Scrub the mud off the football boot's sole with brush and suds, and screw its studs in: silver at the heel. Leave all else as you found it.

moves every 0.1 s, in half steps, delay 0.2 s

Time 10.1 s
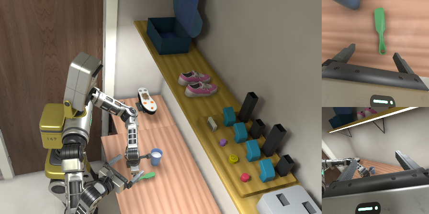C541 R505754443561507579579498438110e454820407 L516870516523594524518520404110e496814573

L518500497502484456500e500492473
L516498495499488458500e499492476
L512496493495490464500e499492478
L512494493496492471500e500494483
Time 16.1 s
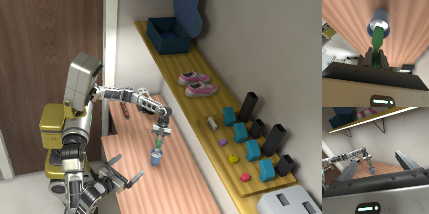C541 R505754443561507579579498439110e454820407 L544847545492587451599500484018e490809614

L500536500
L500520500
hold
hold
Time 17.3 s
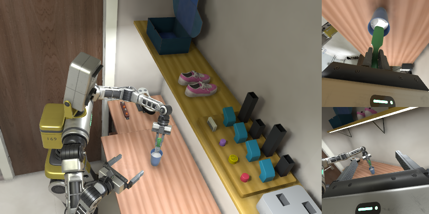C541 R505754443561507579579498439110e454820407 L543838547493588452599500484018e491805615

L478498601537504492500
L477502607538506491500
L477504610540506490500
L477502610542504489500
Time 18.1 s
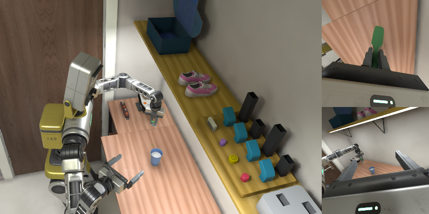C541 R505754443561507579579498439110e454820407 L534836592505600508597497476018e478794635

L477502607540504490500
L477508607540506490500
L477512607540506490500
L479516606540504490500
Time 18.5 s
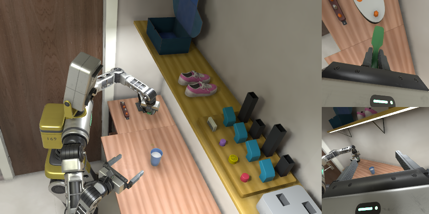C541 R505754443561507579579498439110e454820407 L529837615513592537596497472018e468792643

L478518604542504489500
L478518601540504490500
L482522583533504490500
L487526562525502494500
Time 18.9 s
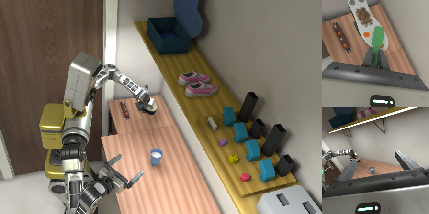C541 R505754443561507579579498439110e454820407 L524841639522575562595499468018e456792649

L494530535515500496500
L497530512504500499500
L500520500
hold
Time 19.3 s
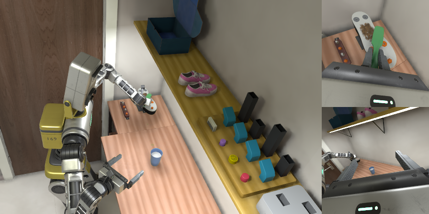C541 R505754443561507579579498439110e454820407 L522847647524567570594500467018e452793650

hold
hold
L497504502
L494512509
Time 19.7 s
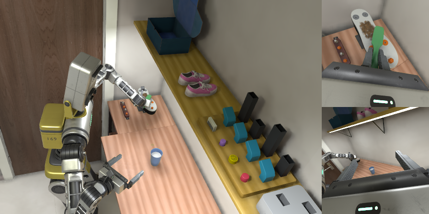C541 R505754443561507579579498439110e454820407 L522848647524567570594500467018e452794650

L489516526
L483512548
L479508566
L476510575
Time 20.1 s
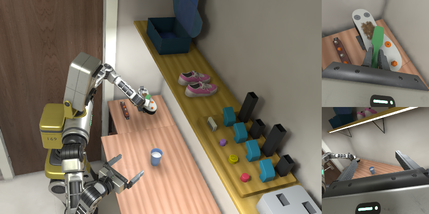C541 R505754442561507579579498439110e454820407 L520850653525566571594500467018e448793651

L479510563
L488510534
L501510494
L515510454
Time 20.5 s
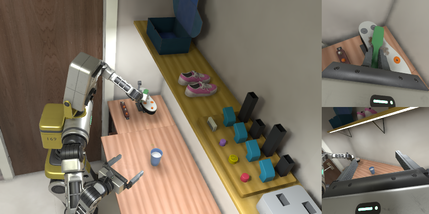C541 R505754442561507579579498439110e454820407 L516850665525566571594500467018e440790653

L527510425
L531510417
L516508448
L492508503
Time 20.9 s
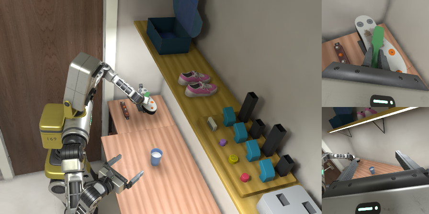C541 R505754442561507579579498438110e454820407 L521850653525565572594500467018e449794651

L473508548
L464508569
L468510564
L475510546
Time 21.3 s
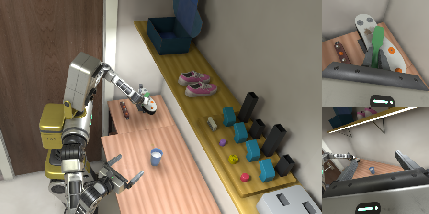C541 R505754442561507579579498439110e454820407 L517850659525566571594500467018e443791653

L490510507
L510510460
L523510428
L528510417
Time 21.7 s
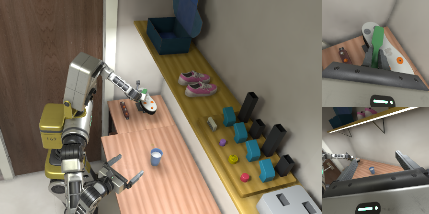C541 R505754443561507579579498439110e454820407 L515850662525565571594500467018e441791653

L521508444
L507508492
L492508536
L483508565
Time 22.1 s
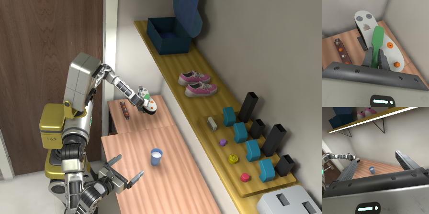C541 R505754442561507579579498439110e454820407 L519850651525566571594500467018e448794651

L481508572
L483510565
L495510526
L511510472
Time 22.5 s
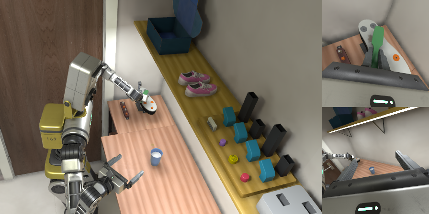C541 R505754442561507579579498439110e454820407 L516850665525566571594500467018e440790653

L524510432
L527510420
L525510429
L518510447
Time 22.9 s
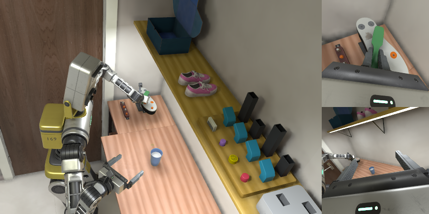C541 R505754442561507579579498438110e454820407 L520850655525565572594500467018e446794652

L509510466
L504510482
hold
hold
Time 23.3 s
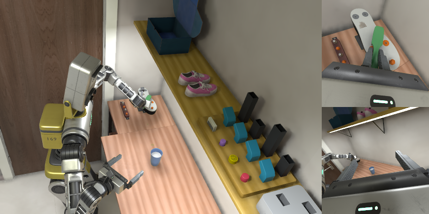C541 R505754442561507579579498439110e454820407 L522850648525565572594500467018e452797650

L500490497
L501470494
L502446479500504500500
L501436454500508500500
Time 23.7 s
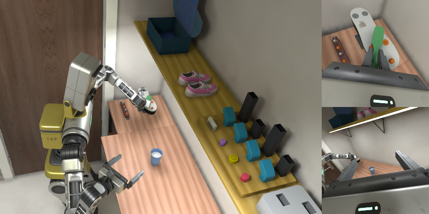C541 R505754443561507579579498439110e454820407 L522847647525567570594500467018e451796650

L502442426500510500500
L503454408502512499500e547500482
L506462401502514499500e561492475
L505462399500514500500e567482470
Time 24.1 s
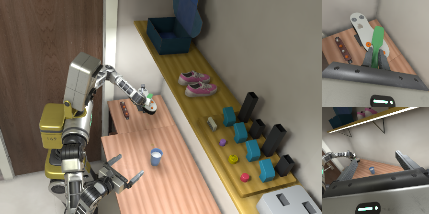C541 R505754443561507579579498438110e454820407 L523835633530566568591500460018e457795648

L503464398500516500500e574454465
L503468400500516500500e578424457
L503478400500514500500e579430446
L502492396501514502500e577448433
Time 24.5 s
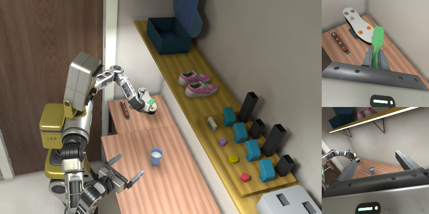C541 R505754443561507579579498438110e454820407 L524827610538566565586500449018e473785640

L504514395500516500500e574458425
L503528398500516500500e568464417
L503536400498514501500e562464406
L503540400498514501500e555464397
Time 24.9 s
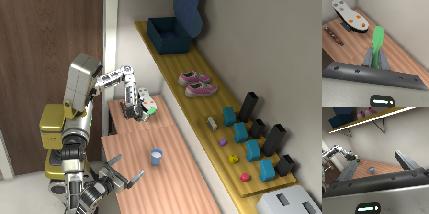C541 R505754443561507579579498439110e454820407 L524829588546565560580500440018e489775624

L503538398498516501500e547468392
L502538399498516501500e537486390
L503540400498516501500e529512398
L503542400498516501500
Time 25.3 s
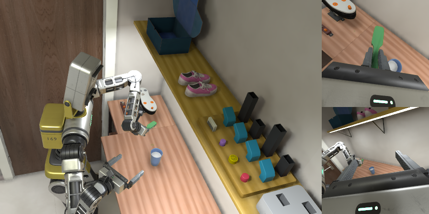C541 R505754443562507579579498438110e454820407 L525837566551566555573501431018e500769600

L502540399497516500500
L502540399499516498500
L502538399500516500500
L502540399498516501500
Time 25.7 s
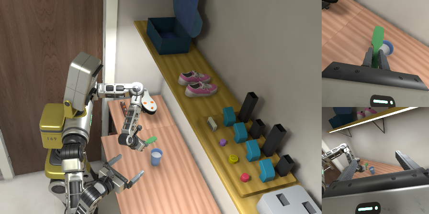C541 R505754443562507579579498438110e454820407 L526846544557566548564500423018e504777580

L501544402498516501500
L502550409500518500500
L503568430499518498500e483558448
L502586453497516500500e484576475
